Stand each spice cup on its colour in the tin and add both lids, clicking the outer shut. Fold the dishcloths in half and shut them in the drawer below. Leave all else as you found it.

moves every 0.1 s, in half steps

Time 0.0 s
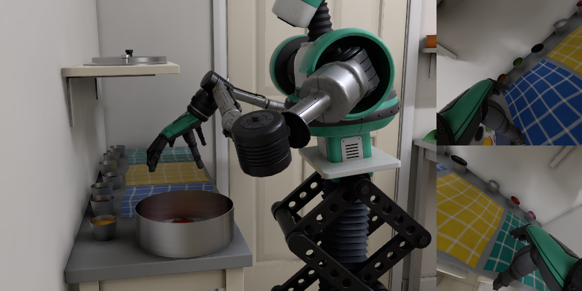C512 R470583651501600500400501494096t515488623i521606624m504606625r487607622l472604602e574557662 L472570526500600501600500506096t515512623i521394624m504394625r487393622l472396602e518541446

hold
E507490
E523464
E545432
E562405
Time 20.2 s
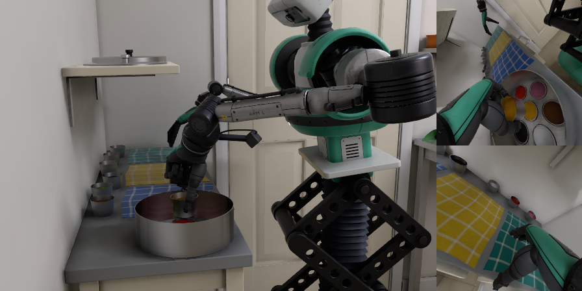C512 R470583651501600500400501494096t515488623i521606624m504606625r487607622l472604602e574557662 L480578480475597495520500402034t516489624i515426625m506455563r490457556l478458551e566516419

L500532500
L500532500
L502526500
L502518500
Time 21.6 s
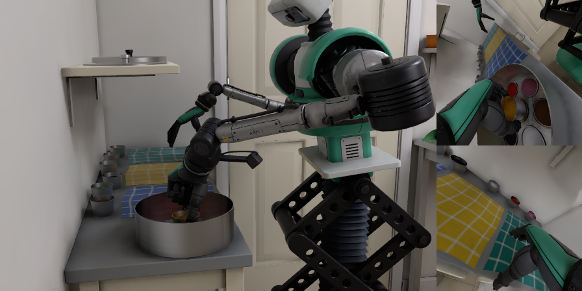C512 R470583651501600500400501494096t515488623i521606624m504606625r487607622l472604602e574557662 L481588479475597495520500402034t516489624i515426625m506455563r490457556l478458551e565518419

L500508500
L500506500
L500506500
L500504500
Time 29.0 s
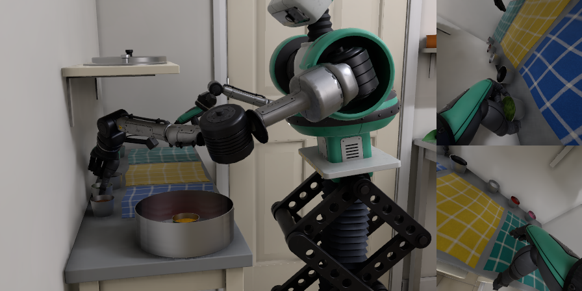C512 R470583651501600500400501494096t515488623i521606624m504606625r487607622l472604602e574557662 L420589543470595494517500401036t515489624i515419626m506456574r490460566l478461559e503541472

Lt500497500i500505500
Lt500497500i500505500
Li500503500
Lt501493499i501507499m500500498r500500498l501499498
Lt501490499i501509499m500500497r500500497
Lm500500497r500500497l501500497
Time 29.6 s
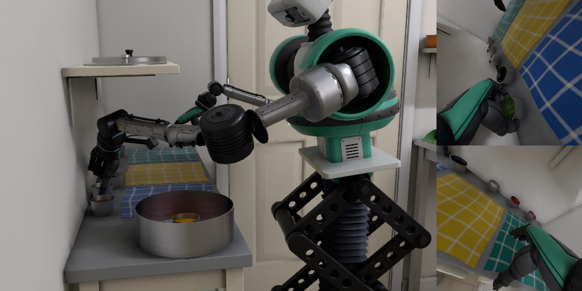C512 R470583651501600500400501494096t515488623i521606624m504606625r487607622l472604602e574557662 L420589543470595494517500401032t515487624i515423625m506456572r490460564l479460558e503541472

Lt500489499i501511499m500500497r500500497l500500498
L500498500m500500497r500500497l500500498
L502492500m500500497r500500497l500500498
L504482501m500500497r500500497l501499498
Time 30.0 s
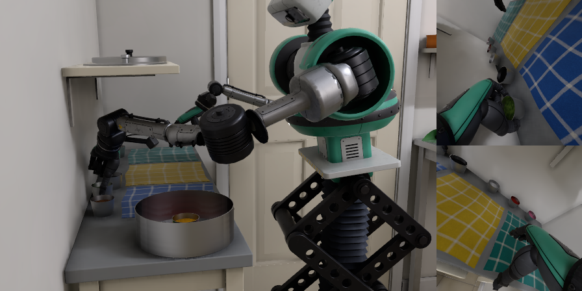C512 R470583651501600500400501494096t515488623i521606624m504606625r487607622l472604602e574557662 L421588544470595494517500401032t515486624i515423626m506456568r490460560l479460555e503541472

L510474500
L518472500m500500497r500499497l500499498
L530478497
L543484494502502500500t501489499m500500497l500500498e515496461
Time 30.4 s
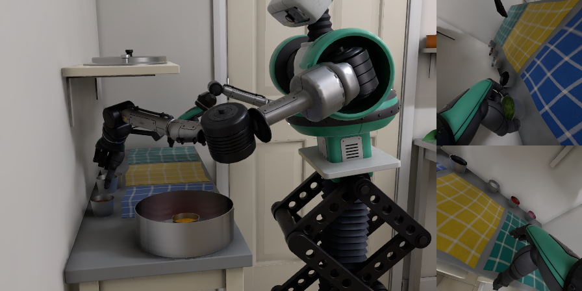C512 R470583651501600500400501494096t515488623i521606624m504606625r487607622l472604602e574557662 L425583543469595494517500401032t515486624i515423626m506456565r490459557l479459553e504540468

L557492485e525498446
L568494475m500499498r499499499l500499499
L567496469
L556494464
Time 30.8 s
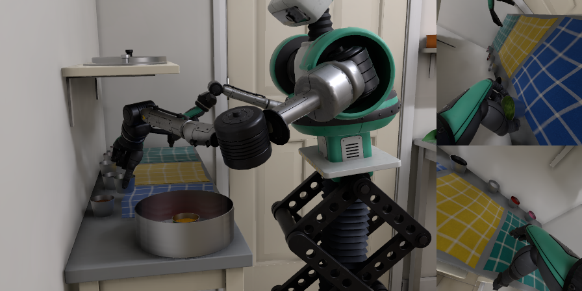C512 R470583651501600500400501494096t515488623i521606624m504606625r487607622l472604602e574557662 L438582538469595495516500401032t515486624i515423626m506455562r490458556l478458551e510540456

L539496456500508500500r500498499
L525496448500518498500
L516496440499524498500
L514498431499526498500
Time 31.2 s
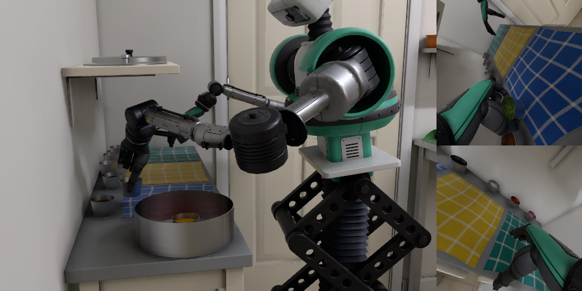C512 R470583651501600500400501494096t515488623i521606624m504606625r487607622l472604602e575557662 L444581527469595499503500400032t515486624i515423626m506455562r490457556l478458551e517540447

L513498427500526498500
L511496427500526500500
L510496430500526500500
L509494436500524498500
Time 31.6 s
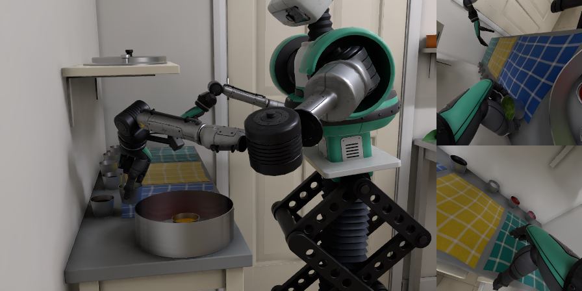C512 R470583651501600500400501494096t515488623i521606624m504606625r487607622l472604602e574557661 L446581512469595505484500401032t515486624i515423626m506455562r490457556l478458551e523539440

L509490447500520498500
L509484455498516500500
L507476461498514500500
L507468463498514500500e503480488
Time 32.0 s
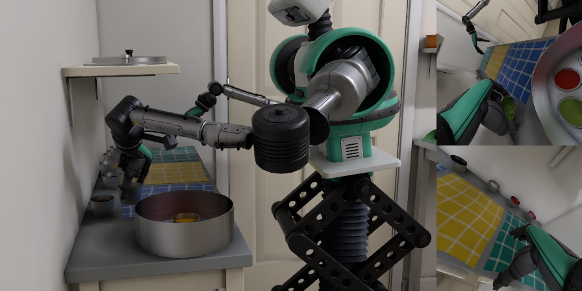C512 R470583651501600500400501494096t515488623i521606624m504606625r487607622l472604602e574557661 L448577503470595509473500404032t515486624i515423626m506455562r490457556l478458551e525537438

L506466465500514498500e502480490
L508466467500514498500
L512470468
L518474469500504500500
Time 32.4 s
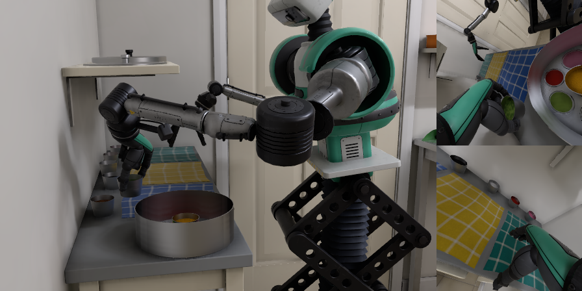C512 R470583651501600500400501494096t515488623i521606624m504606625r487607622l472604602e574557662 L450570496471595511465500406032t515486624i515423626m506455562r490457556l478458551e526534435

L528478470
L536482471
L539488472
L539498472
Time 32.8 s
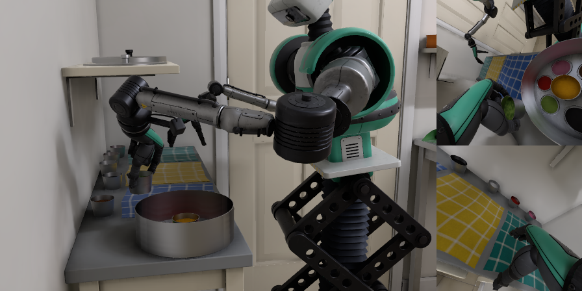C512 R470583651501600500400501494096t515488623i521606624m504606625r487607622l472604602e574557662 L457567490470595511465500406032t515486624i515423626m506455562r490457556l478458551e533531430

L541508475
L542516477
L533522481
L522526487
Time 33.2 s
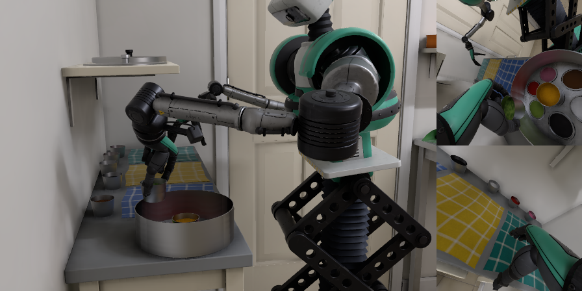C512 R470583651501600500400501494096t515488623i521606624m504606625r487607622l472604602e574557662 L465571485471595511465500406032t515486624i515423626m506455562r490457556l478458551e542530426

L510528494
L504530499
L502530500
L502532500
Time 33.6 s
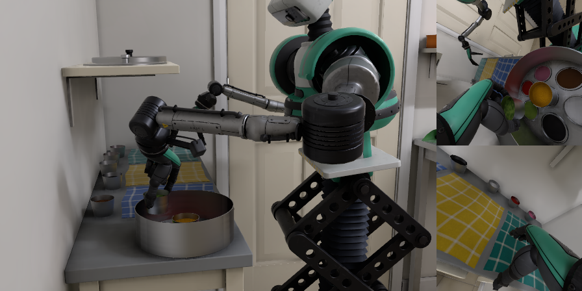C512 R470583651501600500400501494096t515488623i521606624m504606625r487607622l472604602e574557662 L466578485471595511465500406032t515486624i515423626m506455562r490457556l478458551e544531425

L500534500
L500536500
L500532500e498502501
L500524500
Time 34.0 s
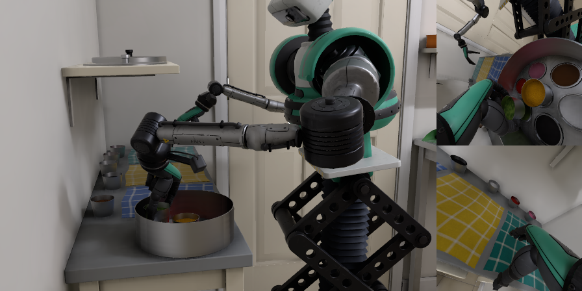C512 R470583651501600500400501494096t515488623i521606624m504606625r487607622l472604602e574557662 L466585485471595511465500406032t515486624i515423626m506455562r490457556l478458551e544533426

hold
L502504500
hold
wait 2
L500502498
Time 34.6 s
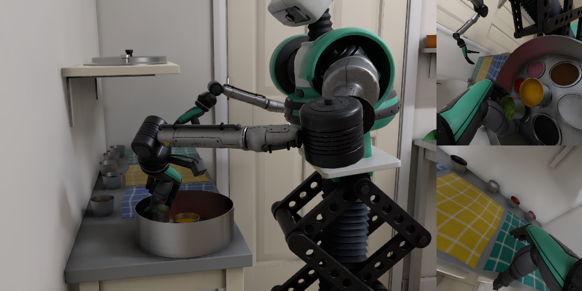C512 R470583651501600500400501494096t515488623i521606624m504606625r487607622l472604602e574557662 L466586485471595511465500406032t515486624i515423626m506455562r490457556l478458551e544533426

L501506496
L501510496
L501508496
L500506498
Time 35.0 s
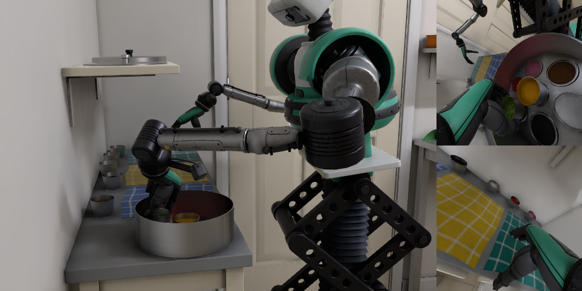C512 R470583651501600500400501494096t515488623i521606624m504606625r487607622l472604602e574557662 L466588484471595511465500406032t515486624i515423626m506455562r490457556l478458551e544533426

L500506500
L500506500
L500506500
L500500500
L500498500
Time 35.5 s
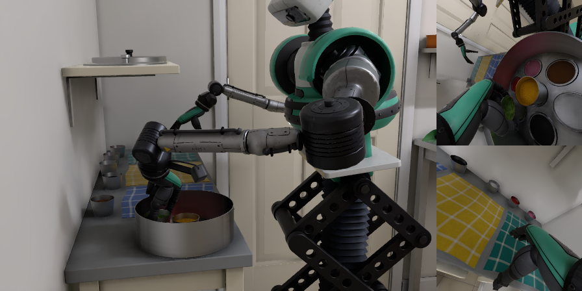C512 R470583651501600500400501494096t515488623i521606624m504606625r487607622l472604602e574557662 L466588484471595511465500406032t515486624i515423626m506455562r490457556l478458551e544533426

hold
hold
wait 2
L500500500t501492500i501508499
L500502500t500497500i500503500
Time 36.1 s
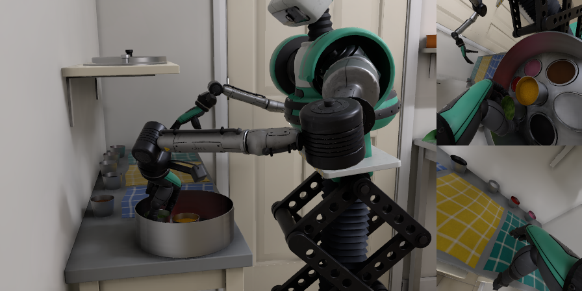C512 R470583651501600500400501494096t515488623i521606624m504606625r487607622l472604602e574557662 L466588484471595511465500406032t515486624i515423626m506455562r490457556l478458551e544533426

L500502498t500501500i500499500
Lt500501500
Lt500502500i500498500
L498498500t500502500i500498500
L500494500t500505500i500493500m500501502r500501501l500501501
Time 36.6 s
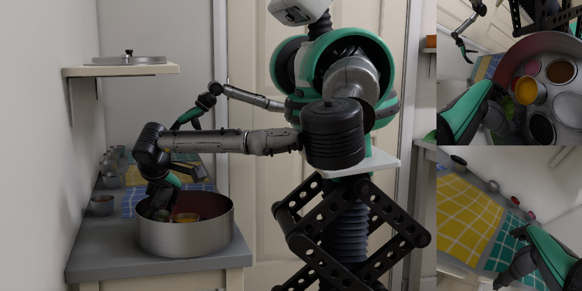C512 R470583651501600500400501494096t515488623i521606624m504606625r487607622l472604602e574557662 L466589484471595511465500406036t515489624i515420626m506455562r490457556l478458551e544533426

L500488500t500503500i500494500m500501506r500501502l500500503
L500480500m500501508r500502506l500502505
L500474500i500499500m500501507r500501504l500501503
L500468500m500500506r500501507l501502504
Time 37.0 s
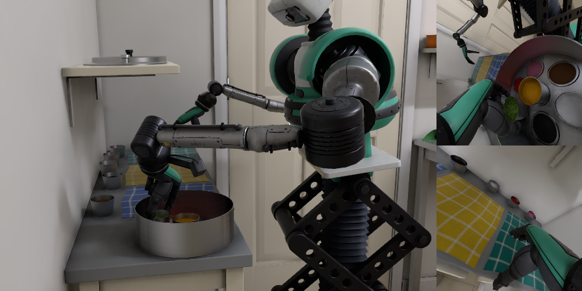C512 R470583651501600500400501494096t515488623i521606624m504606625r487607622l472604602e574557662 L466585484471595511465500406041t515492624i515415626m506457570r490459561l478460556e544532426

L500462500r500501505
L500452500r500501503l501501503
L500448500m500500501r500500502
L500464500r500500501
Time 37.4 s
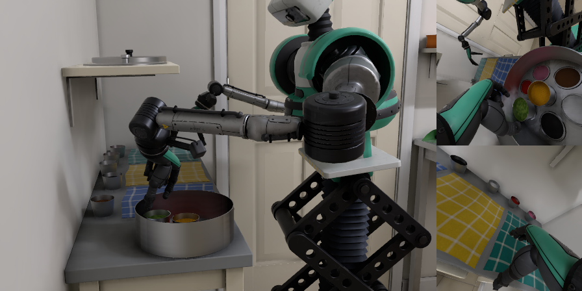C512 R470583651501600500400501494096t515488623i521606624m504606625r487607622l472604602e574557662 L466576484471595511465500406041t515492624i515415626m506456574r490460565l479461559e544530425

Ll500500501
hold
hold
L485500513t500507500i500493500
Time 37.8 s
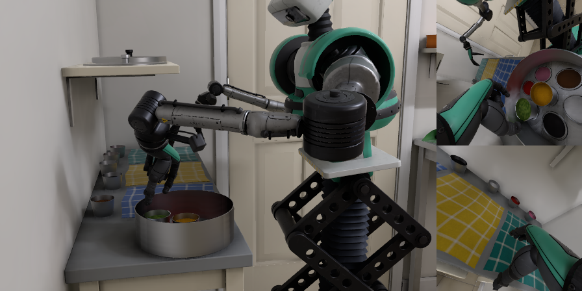C512 R470583651501600500400501494096t515488623i521606624m504606625r487607622l472604602e574557662 L465574484471595511465500406041t515492624i515414626m506457574r490460566l478461560e544530425

L468500530t500509500i500491500
L454502549
L446508561500496500500
L448516572498486500500e444518536
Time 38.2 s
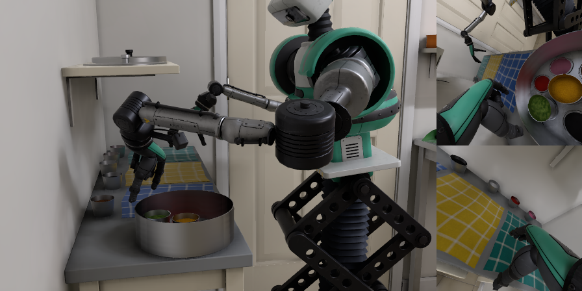C512 R470583651501600500400501494096t515488623i521606624m504606625r487607622l472604602e574557662 L455575494471595511467500406054t515500625i515406626m506457574r490460566l478461560e534534431

L455526576498476500500e453514534
L463532580500470500500e464516532
L470534581500468500500
L477526587500472498500
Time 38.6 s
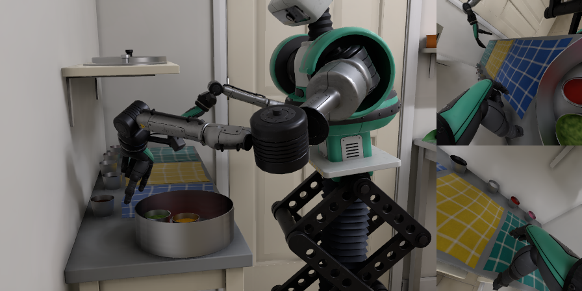C512 R470583651501600500400501494096t515488623i521606624m504606625r487607622l472604602e574556662 L448582511472596504487500401054t515501625i515406626m506457574r490460566l478461560e525538438

L483516590500478498500
L486510593500480500500
L488508596500480500500
L489506598500480500500e459506550
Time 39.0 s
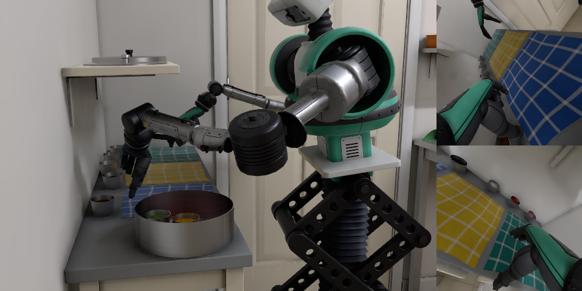C512 R470583651501600500400501494096t515488623i521606624m504606625r487607622l472604602e575557662 L445584531473596499502500400054t515501625i515406626m506457574r490460566l478461560e517541448

L490504596500482500500e458502554
L491504592502482500500e462504557
L489506588502482499500e465506560
L486506585500488500500e468504564
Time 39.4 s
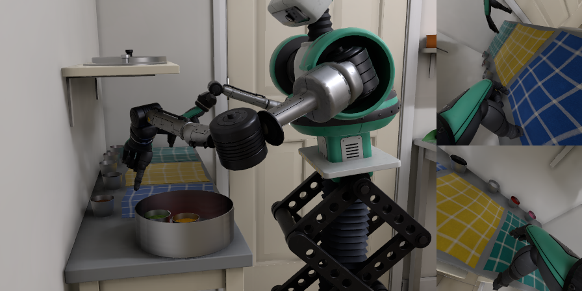C512 R470583651501600500400501494096t515488623i521606624m504606625r487607622l472604602e574557662 L443586550475597496514500401054t515501625i515406626m506457574r490460566l478461560e508542460

L483508582500494500500e469502569
L479508581
L477508579
L473506570
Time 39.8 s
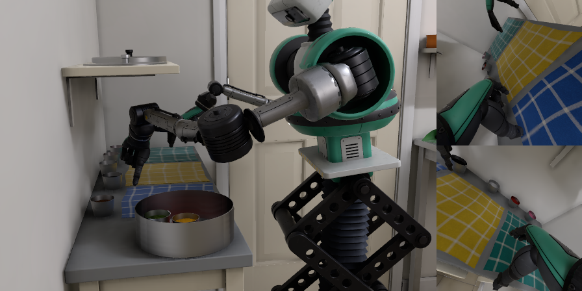C512 R470583651501600500400501494096t515488623i521606624m504606625r487607622l472604602e574557662 L438587567475597496516500401054t515501625i515406626m506457574r490460566l478461560e502542476

L473508555
L470506532
L467504511
L458504496
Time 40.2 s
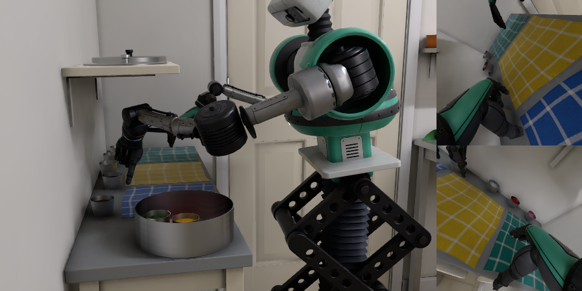C512 R470583652501600500400501494096t515488623i521606624m504606625r487607622l472604602e574557662 L432589573475597496516500401054t515501625i515406626m506457574r490460566l478461560e500541487

L452502493500500502500
L457502492
L469500493
L483500494
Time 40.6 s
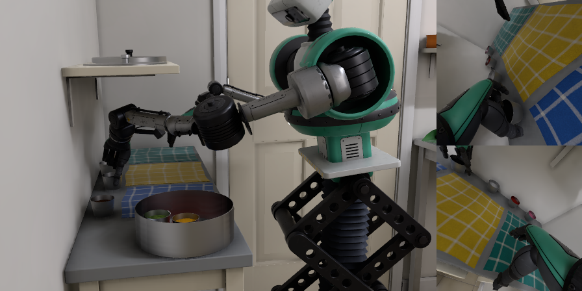C512 R470583652501600500400501494096t515488623i521606624m504606625r487607622l472604602e574557662 L423589571475597496516500401054t515501625i515406626m506457574r490460566l478461560e499539494

hold
hold
hold
L499500498500498500500t500498500i500501500
L495500497t500496500i500503500
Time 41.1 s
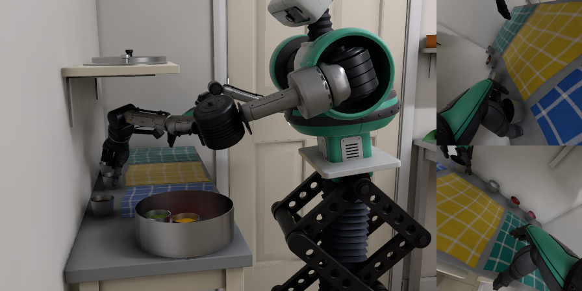C512 R470583651501600500400501494096t515488623i521606624m504606625r487607622l472604602e574557662 L423589571475597496517500401053t515499625i515407626m506457574r490460566l478461560e499539494

L493498494t500496500
L493498496t500496500i500503500
L497498497t500496500i500503500
Lt500496500
Lt500496500i500503500
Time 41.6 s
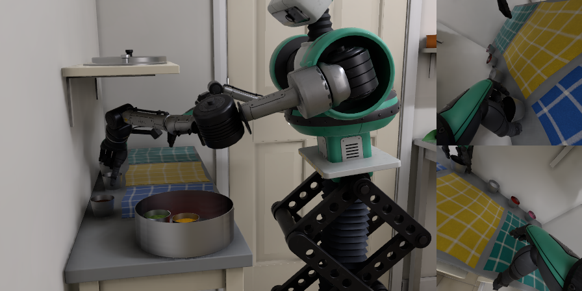C512 R470583651501600500400501494096t515488623i521606624m504606625r487607622l472604602e574557662 L421589570475597496517500401044t515493625i515411626m506457574r490460566l478461560e499539495

Lt500496500i500503500
Lt500496500
Lt500497500i500503500
Lt500497500i500503500
Lt500497500i500503500
Lt500497500i500503500
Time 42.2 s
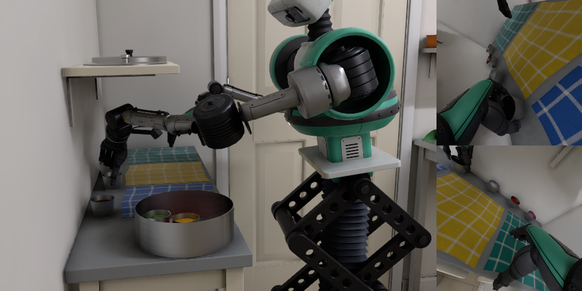C512 R470583651501600500400501494096t515488623i521606624m504606625r487607622l472604602e574557662 L421589570475597496517500401036t515488625i515417626m506457574r490460566l478461560e499539495

Lt500497500i500504500
Lt500497500
Lt500497500i500504500
Lt500498500i500503500
Lt500494499i500507499m500500498r500500498l500499498
Lt501490499i501510499m500500497r500500497l501500497
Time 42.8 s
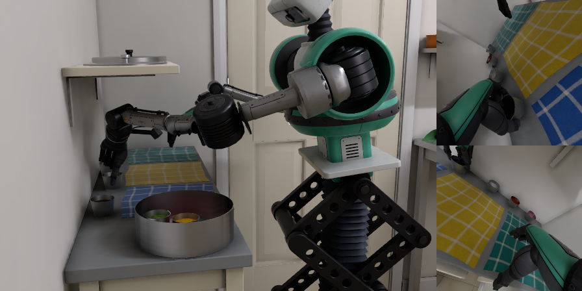C512 R470583651501600500400501494096t515488623i521606624m504606625r487607622l472604602e574557662 L421589570475597496517500401032t515486624i515420626m506457573r490460565l478461559e499539495

Li501509499m500500497l501499497
L500498500t501489499i501511499m500500497r500500497l501499497
L502492500m500500497r500500497
L504482499m500500497r500500497l500500498
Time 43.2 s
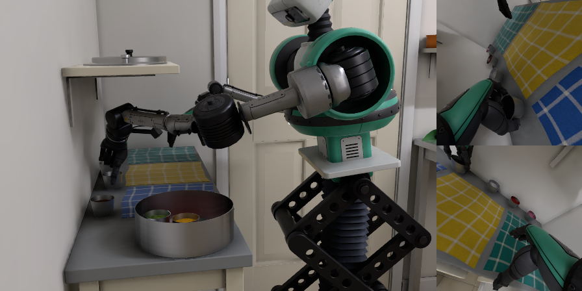C512 R470583651501600500400501494096t515488623i521606624m504606625r487607622l472604602e574557662 L422588570475597496517500401031t515485624i515421626m506457569r490460561l479460555e499539494

L510474500m500500497r500500497l500500498
L516472500501498502500
L528476494501494502500t500489499m500500497r500499497l500499498
L537484484500488500500e504498448
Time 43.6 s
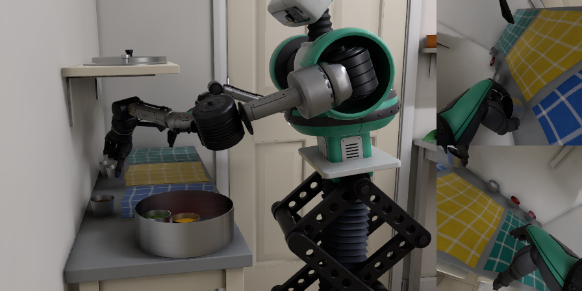C512 R470583652501600500400501494096t515488623i521606624m504606625r487607622l472604602e574557662 L426583569474596495520501402030t515484624i515422626m506456566r490459558l479459553e499538489

L546490470500484498500m500500497l500499498e508500432
L555490458500482500500i500510499m500499498r499499499
L561494449500480500500
L560492444500480500500
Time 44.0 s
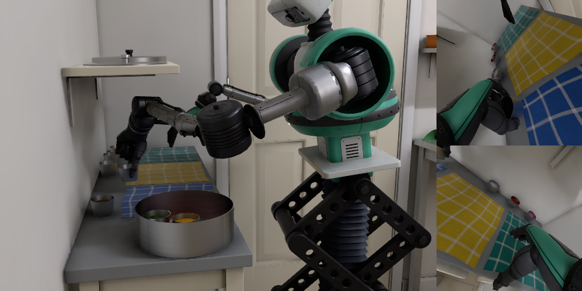C512 R470583651501600500400501494096t515488623i521606624m504606625r487607622l472604602e574557662 L438581560474596492533501406030t515484625i515422626m506456563r490458557l478459551e502539473

L558494446500480498500m500499499r500499499
L557494450500478498500
L555494451499476498500
L555496451499474498500
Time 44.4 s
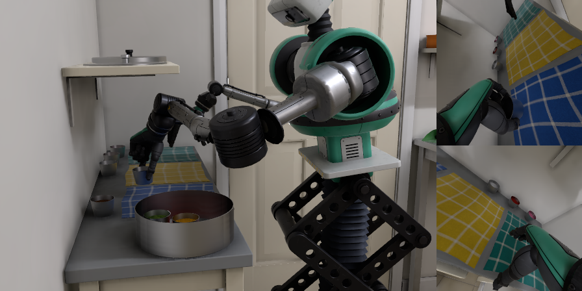C512 R470583651501600500400501494096t515488623i521606624m504606625r487607622l472604602e574557662 L448581550476596489546501411030t515484625i515422626m506455562r490458556l478459551e508540459

L553496451500474500500
L553494449500476500500
L551494448500476500500
L547494447499476498500
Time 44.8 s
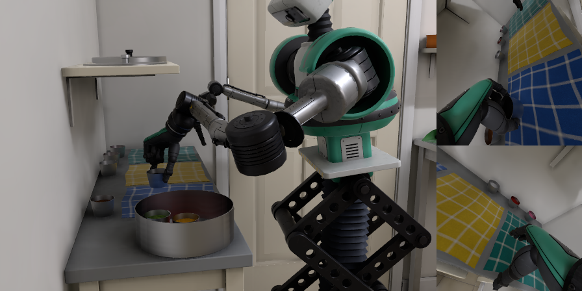C512 R470583651501600500400501494096t515488623i521606624m504606625r487607622l472604602e574557662 L461580538479596484563501422030t515484625i515422626m506455562r490458556l478459551e516541449

L543494449499476498500e532490462
L537492447498476500500e532486462
L533486446498480500500
L527480445500488498500
